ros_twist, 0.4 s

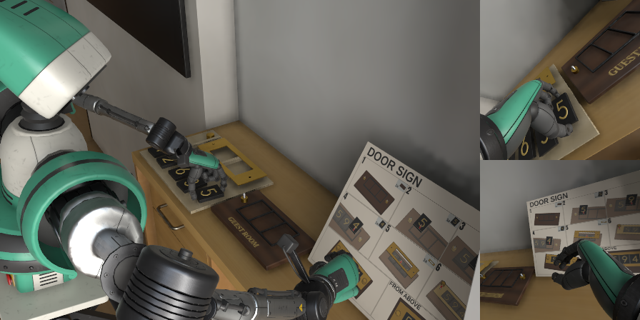R 453 -300 931, 26 76 -59, 97 -20 16, 13, tips 15 33 125, 24 61 125, 6 61 125, -10 40 66, -21 39 60. L 441 179 834, 0 2 -100, -99 11 0, 43, tips 15 -8 124, 15 -88 125, 6 -44 69, -10 -40 61, -21 -40 55. Base. Camera -96 -971 1701, 41 75 -52, 86 -51 -4

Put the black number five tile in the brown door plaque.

right_twist: {linear: {x: 0.000, y: 0.000, z: 0.000}, angular: {x: 0.00, y: 0.00, z: 0.00}}
right_gripper: {position: 0.013}
right_thumb: {thumb_x: 0.000, thumb_y: 0.000, thumb_z: 0.000}
right_index: {index_x: 0.000, index_y: 0.000, index_z: 0.000}
right_middle: {middle_x: 0.000, middle_y: 0.000, middle_z: 0.000}
right_ring: {ring_x: 0.000, ring_y: 0.000, ring_z: 0.000}
right_little: {little_x: 0.000, little_y: 0.000, little_z: 0.000}
left_twist: {linear: {x: 0.014, y: -0.024, z: 0.093}, angular: {x: -0.03, y: -0.01, z: 0.00}}
left_gripper: {position: 0.028}
left_thumb: {thumb_x: 0.000, thumb_y: 0.000, thumb_z: 0.000}
left_index: {index_x: 0.000, index_y: 0.000, index_z: 0.000}
left_middle: {middle_x: 0.000, middle_y: 0.000, middle_z: -0.007}
left_ring: {ring_x: 0.000, ring_y: -0.002, ring_z: -0.008}
left_little: {little_x: -0.002, little_y: -0.001, little_z: -0.006}
cmd_vel: {linear: {x: 0.000, y: 0.000}, angular: {z: 0.000}}
